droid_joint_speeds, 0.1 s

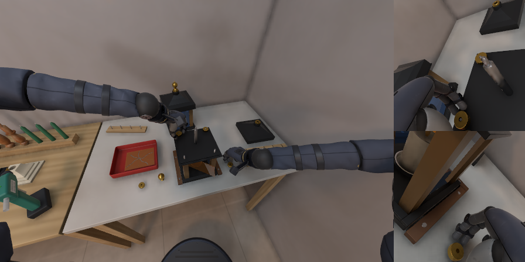R joints 89 52 -123 120 27 -42 73, 479 -163 16, 4 -1 -100, 89 46 3, 34, tips 15 22 124, 24 71 125, 6 71 125, -10 40 66, -21 39 59. L joints 117 35 -124 113 71 -41 58, 528 78 181, 0 1 -100, -86 52 0, 30, tips 15 -24 124, 24 -69 125, 6 -69 125, -10 -40 66, -21 -39 60. Torso joints 695. Base. Head 0 45. Camera 131 1 590, 71 0 -70, 0 -100 0

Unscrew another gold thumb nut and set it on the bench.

[0.00, -0.01, 0.00, 0.00, 0.00, -0.01, 0.00, 0.64, 0.000, 0.000, 0.000, 0.000, 0.000, 0.000, 0.000, 0.000, 0.000, 0.000, 0.000, 0.000, 0.000, 0.000, 0.000, -0.20, 0.18, 0.16, -0.34, 1.46, 0.34, -2.55, 0.69, 0.000, 0.000, 0.000, 0.000, 0.000, 0.000, 0.000, 0.000, 0.000, 0.000, 0.000, 0.000, 0.000, 0.000, 0.000, 0.000, 0.000, 0.000, 0.00, 0.00, 0.00]
